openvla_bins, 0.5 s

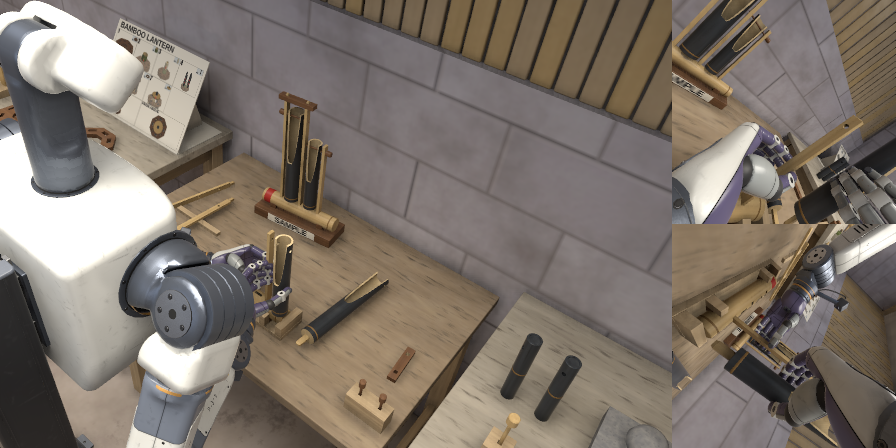R -124 132 1265, 77 -35 54, -64 -51 58, 32, tips 17 24 126, 21 72 127, 3 71 127, -12 80 122, -28 82 109. L -159 111 1363, 81 42 -41, -59 51 -63, 12, tips 16 -33 124, 21 -60 126, 4 -60 125, -12 -68 122, -28 -70 109. Base. Camera 1133, 10 -75 -65

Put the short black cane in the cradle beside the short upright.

128 128 128 128 128 128 46 128 128 128 128 128 128 128 128 128 128 128 128 128 128 128 128 128 128 128 128 128 71 129 136 128 128 120 129 128 121 128 128 124 128 128 124 128 128 128 128
